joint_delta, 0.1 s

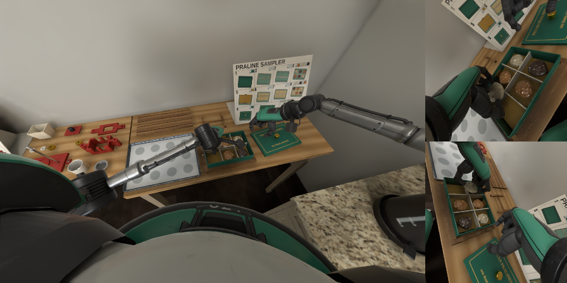R joints 67 53 -87 97 91 -42 -28, 472 -136 132, -1 0 -100, 45 89 0, 32, tips 15 14 124, 15 79 125, 6 43 74, -10 40 66, -21 39 59. L joints 21 27 -53 112 4 -78 52, 411 37 81, 0 1 -100, -99 11 1, 26, tips 16 -19 107, 17 -74 108, 6 -45 66, -10 -42 59, -22 -40 53. Torso joints 423. Base. Head 8 56. Camera 73 10 610, 55 8 -83, 14 -99 0

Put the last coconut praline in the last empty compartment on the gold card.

R500500500500499500501501t500501500i500500500m500500500r500500500l500500500 L502491483467501542490485t501498499i500503499m500500500r500501501l500500500 B500500500
